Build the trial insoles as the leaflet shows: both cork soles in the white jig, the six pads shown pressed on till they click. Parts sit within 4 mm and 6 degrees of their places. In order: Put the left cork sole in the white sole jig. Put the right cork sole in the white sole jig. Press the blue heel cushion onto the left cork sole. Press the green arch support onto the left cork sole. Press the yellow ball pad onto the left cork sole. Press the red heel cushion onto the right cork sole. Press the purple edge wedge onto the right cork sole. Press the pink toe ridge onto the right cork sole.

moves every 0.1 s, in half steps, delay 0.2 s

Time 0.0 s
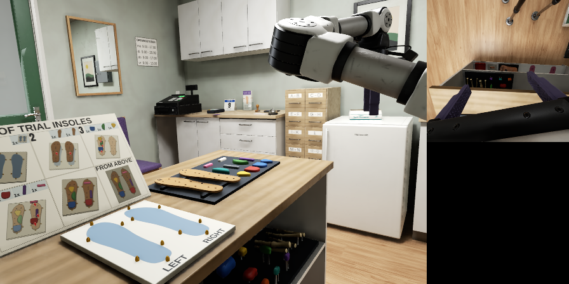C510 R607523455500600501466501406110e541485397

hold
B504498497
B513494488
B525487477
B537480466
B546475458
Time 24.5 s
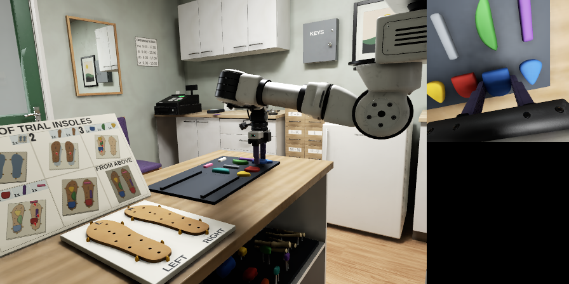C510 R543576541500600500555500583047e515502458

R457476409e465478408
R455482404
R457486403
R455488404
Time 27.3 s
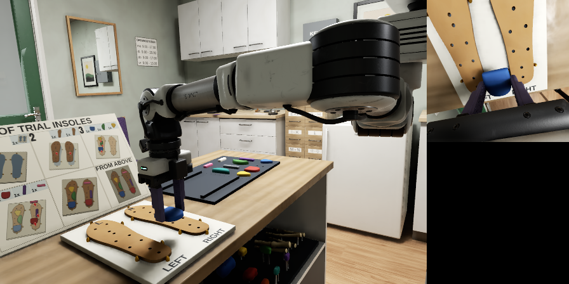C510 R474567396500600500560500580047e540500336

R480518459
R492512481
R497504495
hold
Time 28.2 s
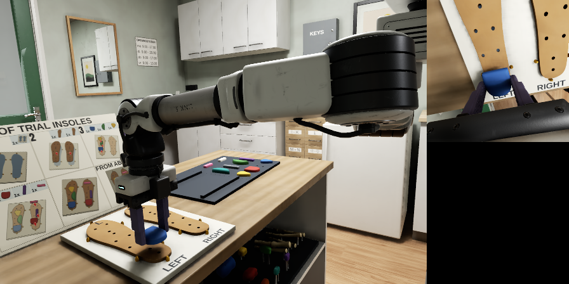C510 R469572384500600500560500580047e542503334

R500514500
R500512500
R500514500
R500516500
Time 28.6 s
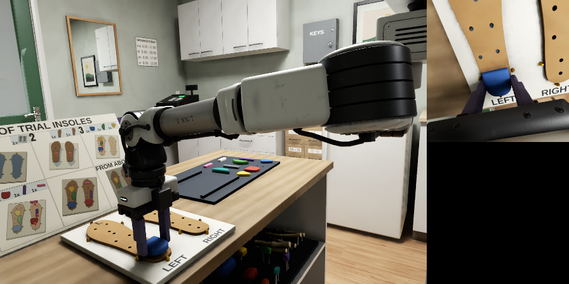C510 R469577384500600499560501580047e542505334

R500522500
R500526500
R500526500
hold
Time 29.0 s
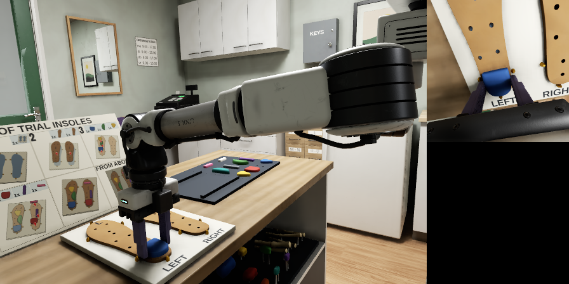C510 R469578384499600499560501580047e542506334

hold
R500510500
R500496500e503504497
R500494500
R502494500
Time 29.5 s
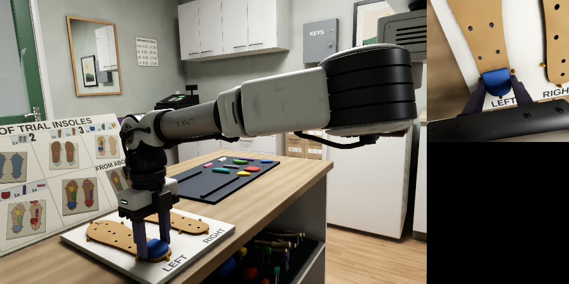C510 R469578384500600499560501580047e542506334

hold
hold
R498502500
R500506500500500500511
hold
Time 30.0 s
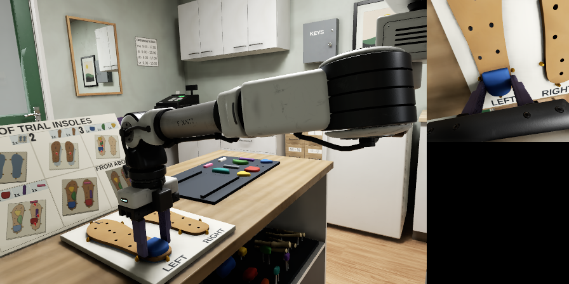C510 R469577384500600499560501580047e542507333

R500502500
hold
R500498500
R500482502
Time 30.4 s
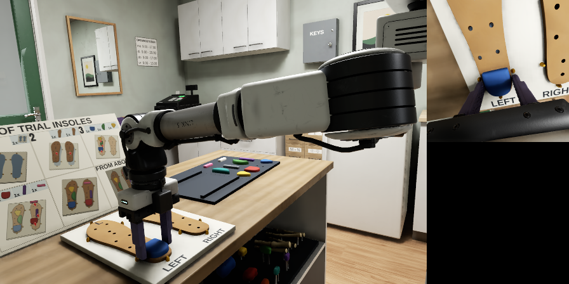C510 R469578384500600499560501580058e542507333

R502466508
R512466536
R522474569
R527482590500498500500
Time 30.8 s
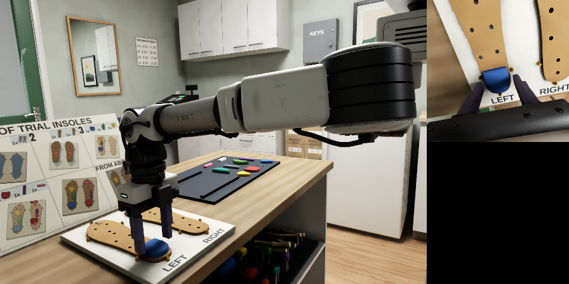C510 R469574385500600499560501580058e542505334

R531488600500498500482
R534490603
R534492605
R532494605
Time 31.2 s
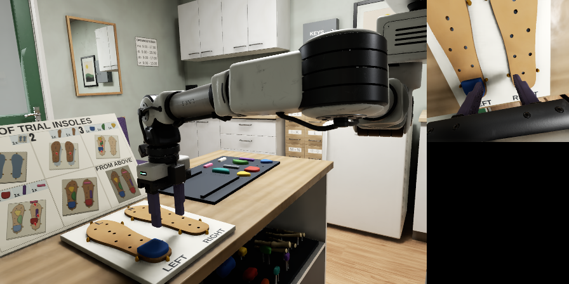C510 R475570403499600499559501581058e536501338

R532494605
R532496604
R532496604
R532498604
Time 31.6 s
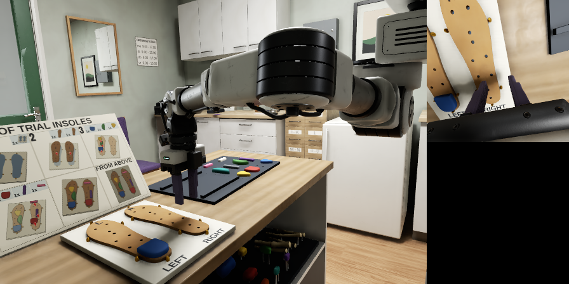C510 R482568426499600499559501581040e526498348

R532498605502498500500
R532498605
R532498604
R534500603
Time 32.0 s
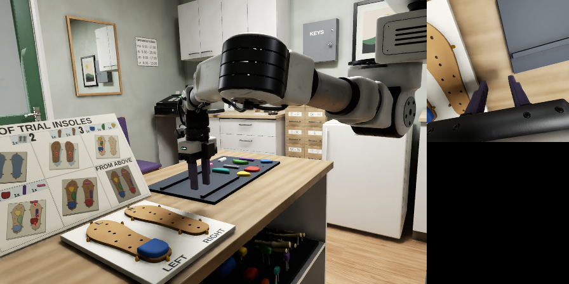C510 R489568449500600499559501581040e515497364

R534500603500500500500
R532500604e468508593
R532500605
R532502605
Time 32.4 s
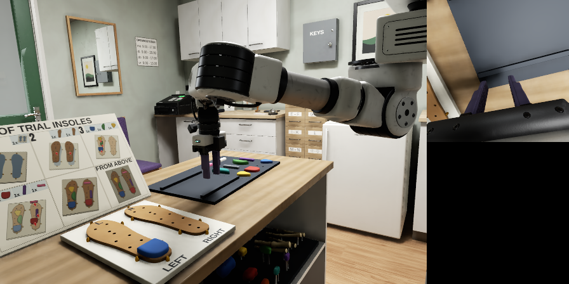C510 R497567472500600499558500581040e506496383

R532502604
R532502604
R532502605
R532504605
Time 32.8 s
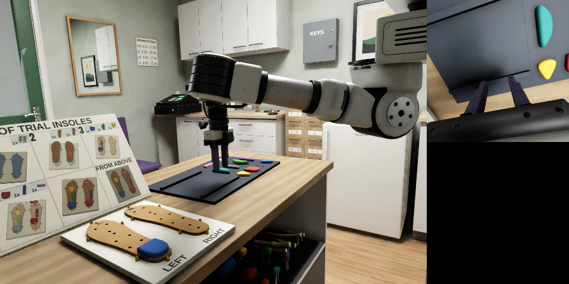C510 R504568495500600499558501581040e501498406

R532506604
R532506604502498502500
R532506604
R532508604
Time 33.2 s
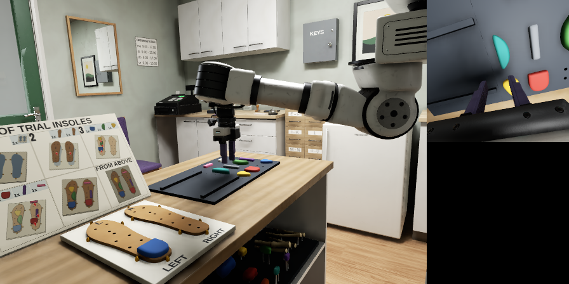C510 R512568518500600499558500581040e503500429

R530510604
R528510596
R525512584
R519516563
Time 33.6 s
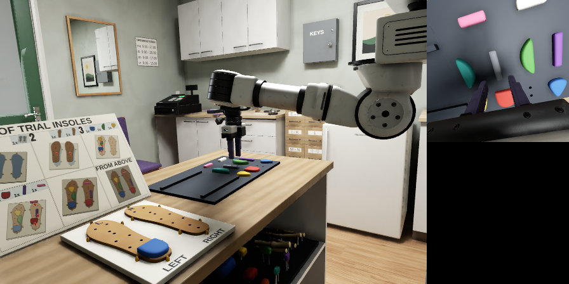C510 R519570541500600500557500582040e511504452

R512518542
R504512519
hold
hold
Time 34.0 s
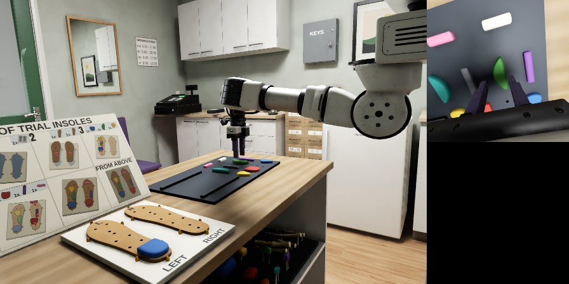C510 R524573555500600500557500582040e519508466

R498500500
hold
R500506500
R498518498
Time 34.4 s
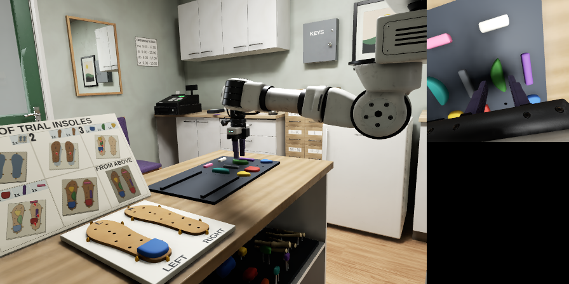C510 R524574556500600500557500582040e520508466

R498526498
R500528500
R500522500
R500514500
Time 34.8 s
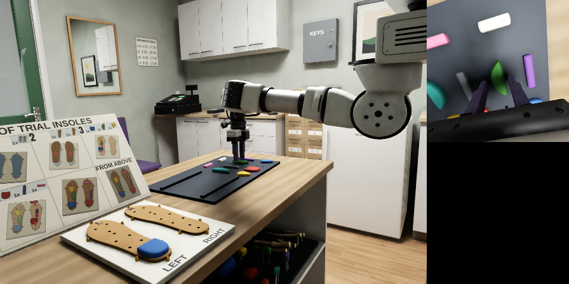C510 R524577556500600500557500582040e519510466

R500508500
hold
hold
R500500500500500500474
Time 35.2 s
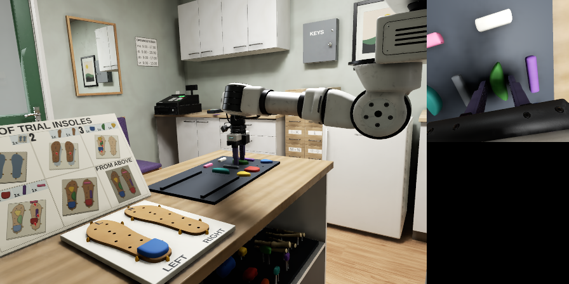C510 R524581556500600500557500582040e519511466

hold
hold
hold
hold
hold
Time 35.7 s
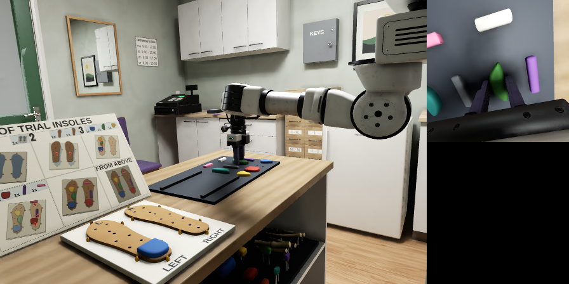C510 R524581556500600500557500582027e519511466

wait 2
R500480498
R496462493
R486456466
R473460436
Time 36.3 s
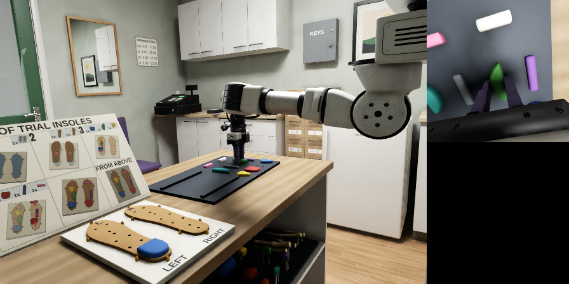C510 R523578556500600500557500582026e519511466

R462468414
R459476403498500498500
R458482397
R456486395
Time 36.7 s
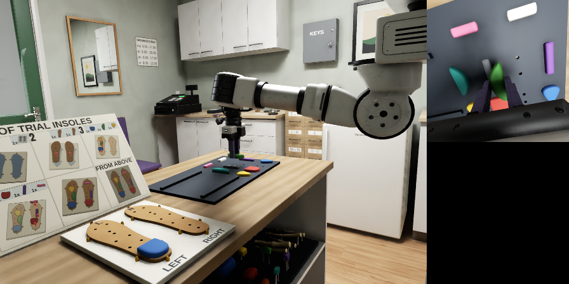C510 R517570541500600501558500582026e512504454

R456488395500502498500
R456490395
R456492395e484494395
R456494395e491496397
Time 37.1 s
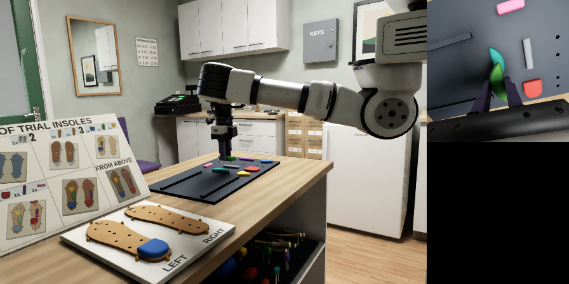C510 R507567518500600501558500581026e504500431

R456496395e498496400
R456494397498502500500
R456496397
R456498397
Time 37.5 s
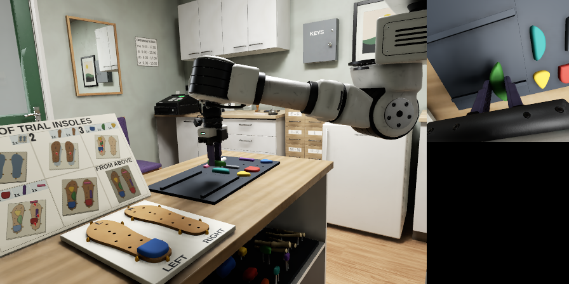C510 R497566495500600500559500581026e501498408

R456498395
R456498395500502498500
R456498397
R456500397
